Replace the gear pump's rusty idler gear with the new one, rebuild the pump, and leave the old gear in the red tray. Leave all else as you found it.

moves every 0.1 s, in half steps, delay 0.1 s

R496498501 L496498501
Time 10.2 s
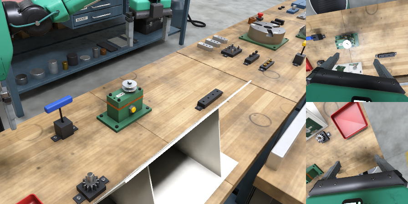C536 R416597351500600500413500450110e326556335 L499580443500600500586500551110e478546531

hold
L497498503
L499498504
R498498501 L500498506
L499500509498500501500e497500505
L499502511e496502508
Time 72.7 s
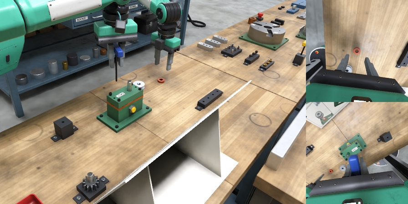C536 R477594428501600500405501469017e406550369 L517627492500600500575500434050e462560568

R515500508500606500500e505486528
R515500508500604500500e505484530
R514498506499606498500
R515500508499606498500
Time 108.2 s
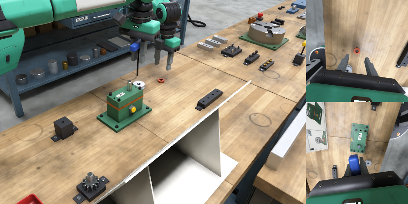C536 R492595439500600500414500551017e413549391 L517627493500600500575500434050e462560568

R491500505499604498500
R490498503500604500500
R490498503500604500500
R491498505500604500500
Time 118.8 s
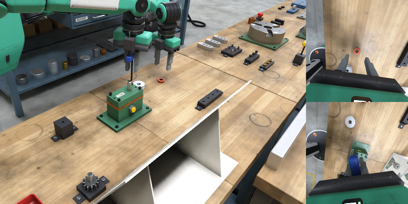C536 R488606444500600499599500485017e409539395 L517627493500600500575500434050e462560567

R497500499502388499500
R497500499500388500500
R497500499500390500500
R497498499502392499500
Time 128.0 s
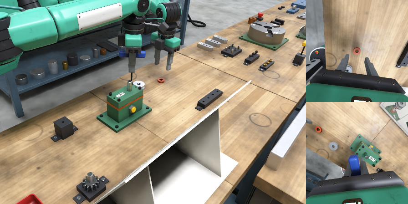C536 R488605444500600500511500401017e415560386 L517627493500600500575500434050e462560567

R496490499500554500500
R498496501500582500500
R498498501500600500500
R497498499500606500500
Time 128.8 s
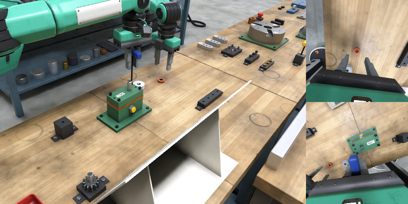C536 R488603444501600500413500450017e414556387 L517627493500600500575500434050e462560567

R497496499500610500500
R497498499502610499500
R497498499499610498500
R496496499499608498500
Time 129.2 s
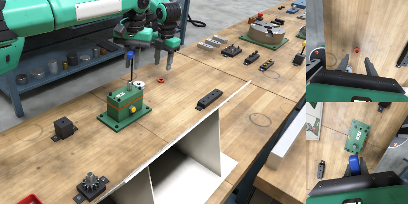C536 R488603444500600500404500529017e413552388 L517627493500600500575500434050e462560567

R496496499500610500500
R497498499500610500500
R497498499500610500500
R497498499500610500500
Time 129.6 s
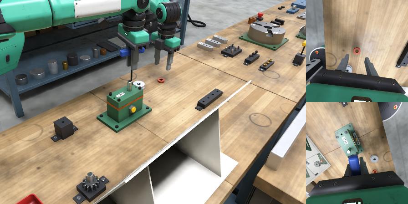C536 R488603444500600500454500589017e412549389 L517627493500600500575500434050e462560567

R495498497500610500500
R496498499499610498500
R497496499499610498500e495480516
R496496499500608500500
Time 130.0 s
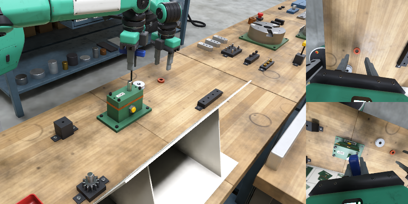C536 R488603444501600499533500594017e411546390 L517627493500600500575500434050e462560567

R495498497500610500500
R497498499500610500500
R497498499500610500500
R496496499500610500500
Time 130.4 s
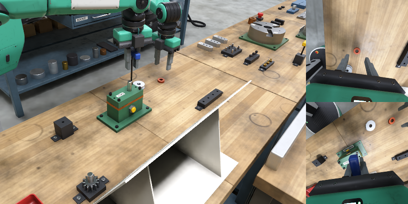C536 R488603444500600500591500542017e410541392 L517627493500600500575500434050e462560567

R496498499500606500500
R496500499500592500500
R497504499500572500500
R497504499500540500500
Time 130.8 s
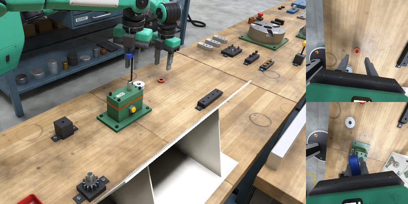C536 R488603444500600500594500467017e409538395 L517627493500600500575500434050e462560567

R497504499
R496506499
R496506499
hold
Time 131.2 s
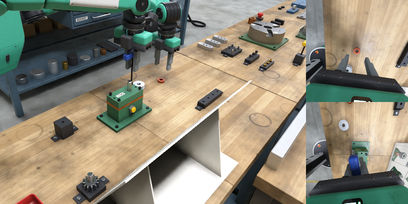C536 R488605444500600500587500451017e409538396 L517627493500600500575500434050e462560567

hold
R497500499500474500500
R497500499500444500500
R497500499500418500500
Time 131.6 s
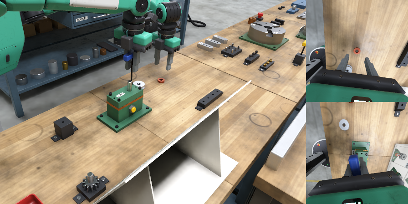C536 R488605444500600500590500457017e409538395 L517627493500600500575500434050e462560567

R497500499502400499500
R497500499502390499500
R497500499502388499500
R497500499500390500500e506520494
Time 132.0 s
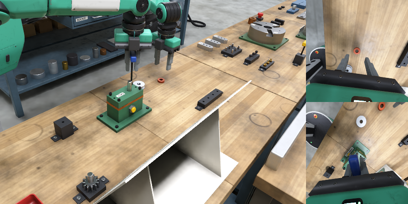C536 R488605444500600500597500524017e410542392 L517627493500600500575500434050e462560567

R497500499500392500500
R496498499499390498500
R496498499502390499500
R497498499502390499500
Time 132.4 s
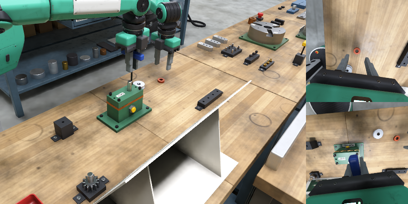C536 R488605444501600499549501587017e411545390 L517627493500600500575500434050e462560567

R497498499500392500500
R497498499500390500500
R497498499500390500500
R496498499500390500500
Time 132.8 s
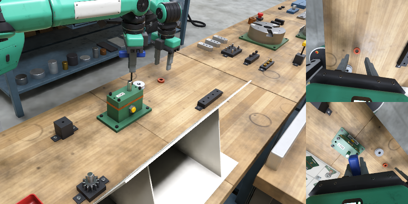C536 R488605444500600499471501596017e413550388 L517627493500600500575500434050e462560567

R496498499500390500500
R496498499500390500500
R496498499501390502500e506516506
R496498499501390502500
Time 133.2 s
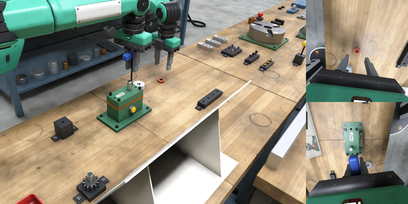C536 R488605444501600499411501545017e414553387 L517627493500600500575500434050e462560568

R496498499500390500500
R496498499500390500500
R496498499500390500500
R497498499500390500500
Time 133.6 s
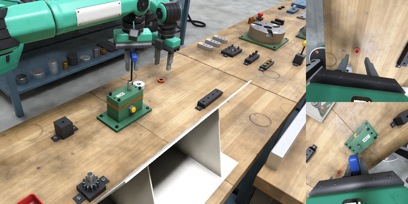C536 R488605444501600499406501466017e414556386 L517627493500600500575500434050e462560568

R497498499501392502500
R497498499500392500500
R496498499500394500500
R496498499500408500500
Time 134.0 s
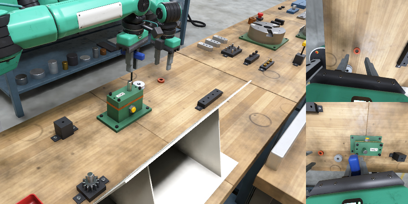C536 R488605444500600500460500408017e415559386 L517627493500600500575500434050e462560568

R496498499500430500500
R496490499500460500500
R497484499500490500500
R497482499500524500500
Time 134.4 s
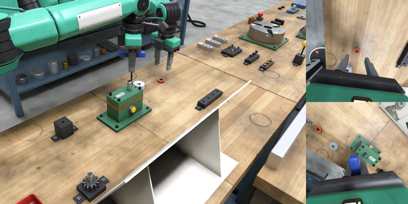C536 R488605444501600500511500401017e415560386 L517627493500600500575500434050e462560567

R496490501500554500500e499488511
R496496499500582500500
R497498499500600500500
R497498499502608499500
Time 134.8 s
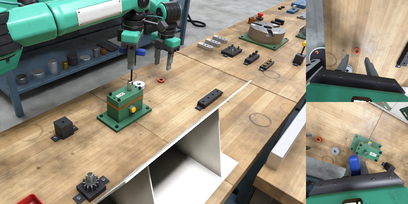C536 R488603444500600499476500403017e415557387 L517627493500600500575500434050e462560568

R497498499501608497500
R497496499500610500500
R496498499500608500500
R496498499500608500500
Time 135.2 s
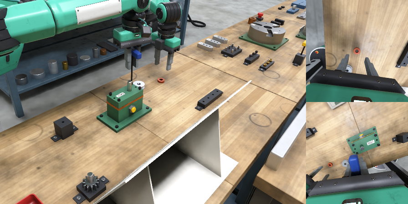C536 R488603444500600500413500451017e414555387 L517627493500600500575500434050e462560567

R497498499500610500500
R497496499500610500500
R497498499499610498500e497484511
R496498499499610498500
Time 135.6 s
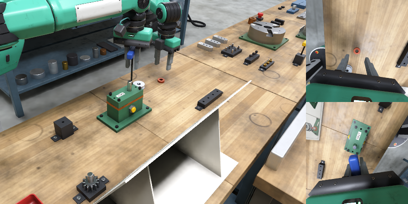C536 R488603444500600500404500528017e414553387 L517627493500600500575500434050e462560567

R496496499500610500500
R497498499500610500500
R497498499500610500500
R497498499500610500500
